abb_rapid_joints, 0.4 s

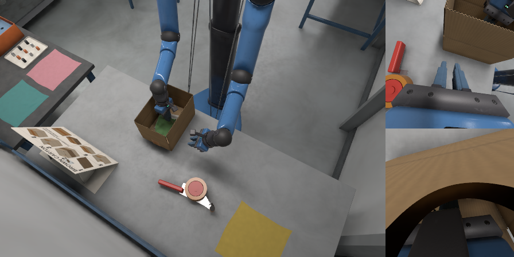R joints -21 2 93 6 -84 112, 458 -44 84, 14 17 -97, -99 3 -14, 3. L joints 11 16 82 40 -99 92, 545 160 168, 8 -63 -77, -99 -12 0, 19. Torso joints 826. Base. Camera 901 423 1239, -35 -25 -90, -49 87 -5
T_ROB_R: MoveAbsJ [-21.0,2.2,93.0,6.3,-84.0,112.2], vmax, fine, tool0;
T_ROB_R: g_MoveTo 3.4;
T_ROB_L: MoveAbsJ [10.8,16.1,82.0,40.0,-98.7,92.5], vmax, fine, tool0;
T_ROB_L: g_MoveTo 18.5;
Set_torso [826.5];
Set_base [0.0,0.0,0.0];

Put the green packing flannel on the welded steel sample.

T_ROB_R: MoveAbsJ [-21.3,1.8,89.7,8.1,-85.1,111.7], vmax, fine, tool0;
T_ROB_R: g_MoveTo 4.5;
